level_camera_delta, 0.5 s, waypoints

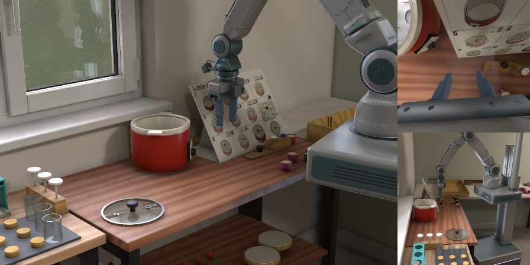R 79 525 1758, -1 100 0, 68 0 73, 47. Base. Camera 1343, 0 31 95, 100 1 0

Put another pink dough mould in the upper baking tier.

R690577510500500499500 B500500500
